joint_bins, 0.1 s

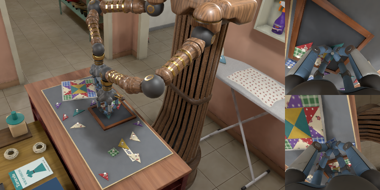R joints 57 81 -115 126 67 -75 -42, 500 -219 955, -1 1 -100, -44 90 1, 5, tips 0 -12 178, 12 0 179, 0 12 179, -12 0 178. L joints 26 79 -113 108 71 -72 -15, 550 10 920, 0 1 -100, 22 98 1, 14, tips 0 17 179, 17 0 178, 0 -17 179, -16 0 179. Torso joints 468. Base. Camera 1103 1229 2078, -44 -66 -61, -86 51 6

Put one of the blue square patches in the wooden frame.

128 128 128 128 128 128 128 0 128 128 128 128 128 128 128 128 128 128 128 128 128 128 128 128 128 128 128 22 128 128 128 127 128 128 128 128 128 128 128 128 128 128 128 128
